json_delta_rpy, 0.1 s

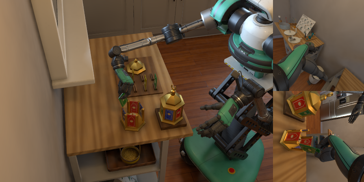R 646 -225 187, 51 27 -82, -45 89 1, 0, tips 15 39 124, 24 53 125, 6 52 126, -10 42 56, -22 41 51. L 534 217 392, 59 -56 -58, -70 -71 -3, 96, tips 15 12 123, 21 -106 124, 4 -106 125, -13 -107 122, -28 -104 102. Base. Camera 1137 772 1298, -36 -62 -70, -86 50 -1

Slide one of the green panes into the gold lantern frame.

{"right": {"position": {"x": -2.6, "y": -0.5, "z": -2.9}, "rotation": {"roll": 0.5, "pitch": -1.8, "yaw": 0.0}}}
